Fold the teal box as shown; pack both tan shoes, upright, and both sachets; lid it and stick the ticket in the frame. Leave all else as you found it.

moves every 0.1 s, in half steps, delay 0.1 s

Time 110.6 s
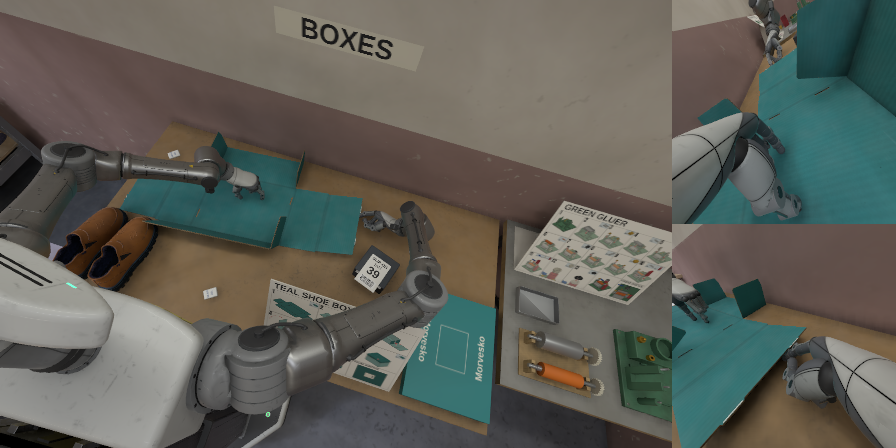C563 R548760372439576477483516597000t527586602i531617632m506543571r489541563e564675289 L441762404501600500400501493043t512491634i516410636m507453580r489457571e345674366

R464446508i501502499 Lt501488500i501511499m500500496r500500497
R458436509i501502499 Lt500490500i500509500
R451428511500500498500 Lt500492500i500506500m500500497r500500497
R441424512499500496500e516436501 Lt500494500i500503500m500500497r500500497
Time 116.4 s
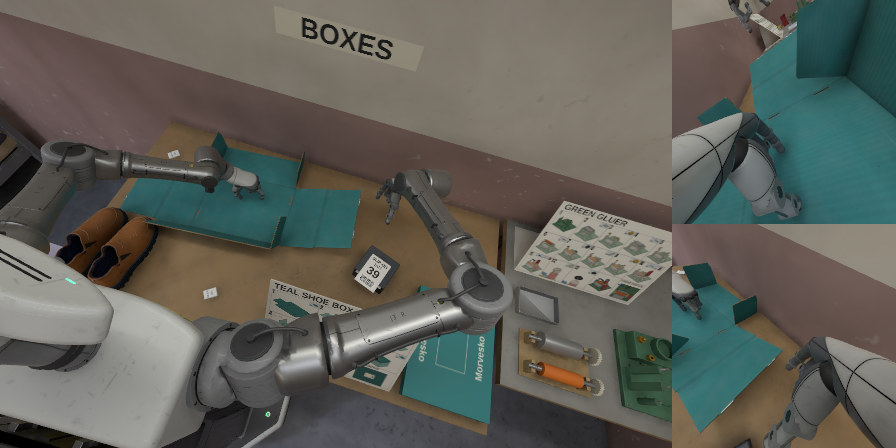C563 R556715374474593472486525596063t510497634i516605636m507547580r489544571e574633280 L440762404500600500400500493043t512491634i516409636m507453579r489456570e345673366

R441504544519472487500t502510500i500490500 L447490500
R441506546517472487500t502510500i500490500 L449502501r500500501
R443510546517472487500t502511500i500489500 L465512502
R443510546519472487500t502510500i500490500e481514547 L486520501
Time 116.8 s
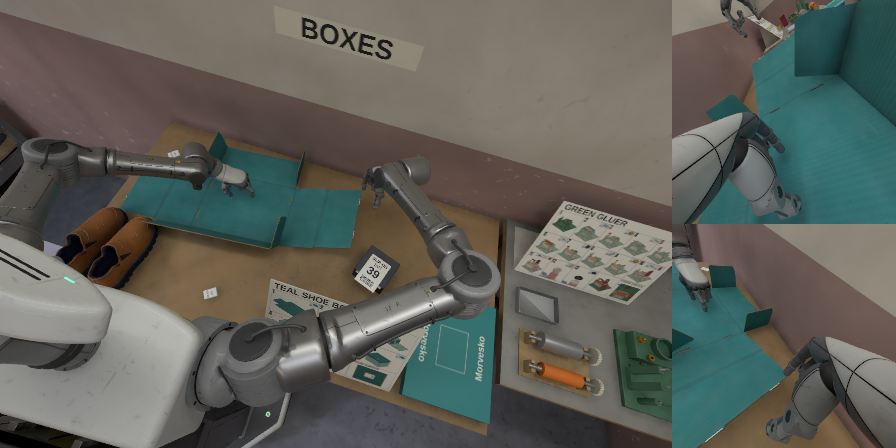C563 R545715384489597480468516593043t512510634i516592636m507547580r489544571e571636287 L430760405500600500400500493043t512490634i516408636m507453580r489457571e337670365

R445510547519472487500t502509500i500490500 L498522498
R445508545519470487500t501508500i500490499 L499520496
R443510544519470487500t501507500i500489499 L496520497
R445512547517472487500t501507500i500494500
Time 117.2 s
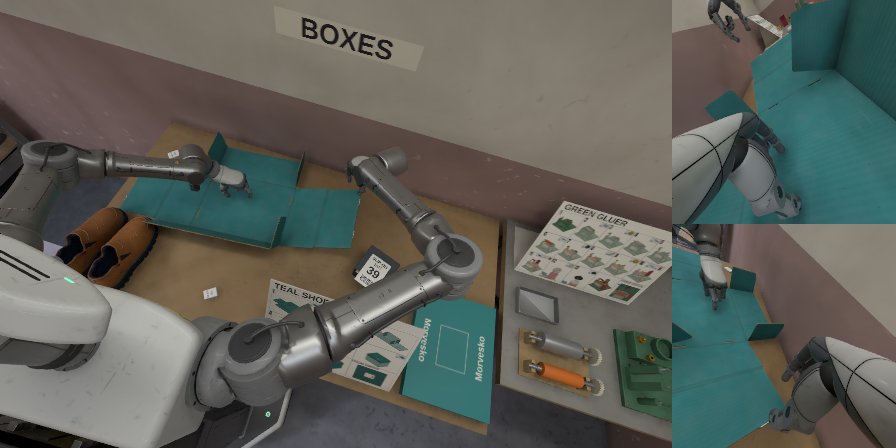C563 R533717395502600492449508586025t514522634i516580636m507547580r489544571e567640297 L429762405501600500400501493043t512490634i517410635m507453580r489456571e337672364

R444512551517472487500t501508500i500496500
R444512549519472487500t500502500i500496500 L494520497i499498500
R445512547519472487500t500503500i500496500 Li499497500
R445512547517472487500
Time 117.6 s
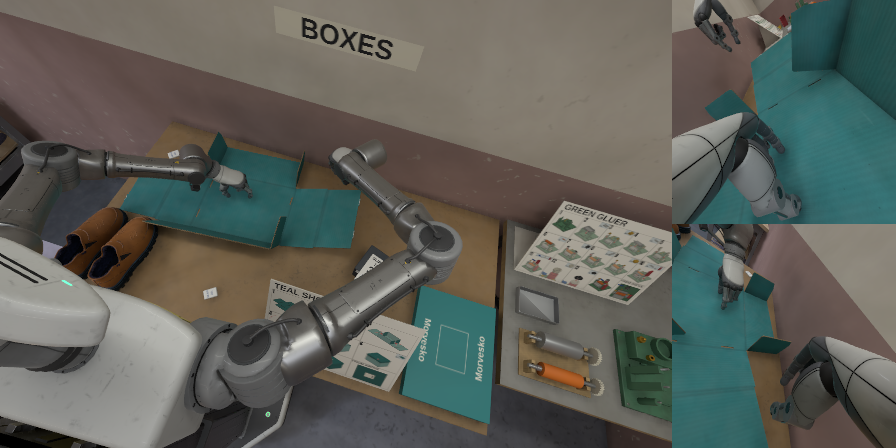C563 R521720406512599507432503573014t515530634i516573635m507547580r489544571e561645306 L429762405501600500400501493043t512491634i517410635m507453580r489456571e337672364

R447510547517472487500t501511497i502490497m500500497r500500498e463516546 Lt500499501i499497500
R447510547519472487500t500501500i500499500m499500500r501500500e464512542 L494520497500498502500i499496500
R447510547519472487500t500504499i500495499m499500500
R447512545517472487500t500510497i501490497m500500498r500500498 Lt500499500
